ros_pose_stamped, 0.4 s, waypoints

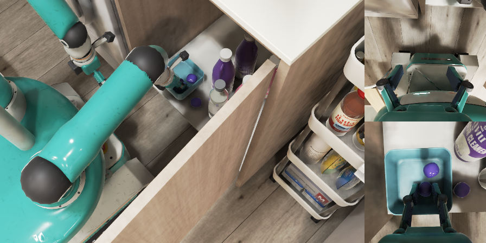R 569 -42 133, 44 0 -90, 0 -100 0, 32. L 328 62 337, 0 0 -100, 0 -100 0, 96. Camera 158 -579 1432, 23 30 -93, 74 -68 -4
right_pose: {position: {x: 0.5688, y: -0.0422, z: 0.1331}, orientation: {x: -0.974, y: -0.001, z: -0.225, w: 0.000}}
right_gripper: {position: 0.0319}
left_pose: {position: {x: 0.3280, y: 0.0617, z: 0.3371}, orientation: {x: 1.000, y: 0.000, z: 0.000, w: 0.001}}
left_gripper: {position: 0.0960}

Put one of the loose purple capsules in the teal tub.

right_pose: {position: {x: 0.5689, y: -0.0422, z: 0.1297}, orientation: {x: -0.974, y: -0.001, z: -0.225, w: 0.000}}
right_gripper: {position: 0.0440}
